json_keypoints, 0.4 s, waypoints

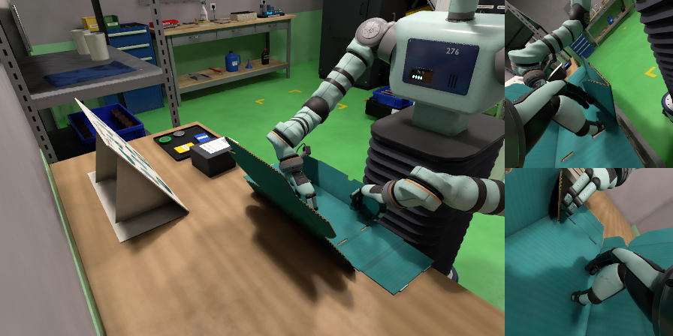R 542 -40 816, 2 2 -100, 20 98 2, 45, tips 13 10 105, 17 68 106, 4 68 105. L 441 81 836, -8 -19 -98, -1 98 -19, 36, tips 13 -15 104, 18 -63 105, 4 -64 105. Base. Camera 1024 427 1355, -48 -71 -52, -81 58 -4
{"right": {"points": [540.2, -42.2, 935.6, 535.7, -72.2, 815.0, 548.9, -8.3, 816.3], "thumb": [12.9, 10.4, 104.9], "index": [17.3, 68.4, 105.7], "middle": [3.5, 68.3, 104.8]}, "left": {"points": [449.9, 102.8, 953.4, 440.7, 108.1, 830.6, 441.1, 52.9, 841.1], "thumb": [12.9, -14.8, 104.3], "index": [17.9, -63.5, 105.2], "middle": [3.8, -63.8, 105.2]}, "base": [0.0, 0.0, 0.000]}

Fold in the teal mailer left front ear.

{"right": {"points": [538.8, -47.0, 919.8, 534.2, -71.5, 798.4, 547.0, -10.9, 801.5], "thumb": [20.5, 13.8, 105.9], "index": [17.3, 68.5, 105.6], "middle": [3.5, 68.4, 104.7]}, "left": {"points": [458.9, 146.2, 959.6, 455.1, 151.4, 836.5, 460.6, 95.9, 847.0], "thumb": [12.9, -13.9, 105.1], "index": [18.2, -64.4, 105.3], "middle": [3.6, -63.6, 105.7]}}
